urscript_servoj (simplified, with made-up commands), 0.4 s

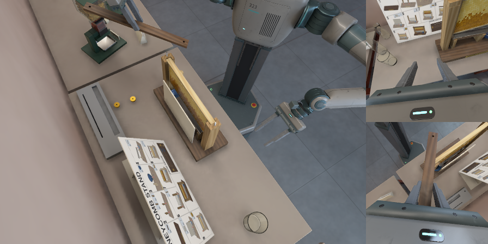R joints 115 80 -82 100 -57 116 -65, 423 -486 458, -7 33 -94, 98 17 -2, 38. L joints 94 62 -104 129 -123 44 38, 599 193 238, 54 -44 -72, -67 -74 -5, 66. Torso joints 800. Base. Camera 1086 12 1178, -39 -16 -91, -40 91 1
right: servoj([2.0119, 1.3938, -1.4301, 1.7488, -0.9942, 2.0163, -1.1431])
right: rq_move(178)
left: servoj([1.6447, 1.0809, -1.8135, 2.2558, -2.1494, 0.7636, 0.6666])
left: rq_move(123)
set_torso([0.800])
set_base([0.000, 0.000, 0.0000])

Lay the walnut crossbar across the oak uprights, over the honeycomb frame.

right: servoj([2.1871, 1.2578, -1.5341, 1.7704, -0.9527, 1.8667, -0.7692])
right: rq_move(190)
left: servoj([1.6450, 1.0806, -1.8137, 2.2550, -2.1488, 0.7631, 0.6658])
set_base([0.000, 0.000, -0.0002])
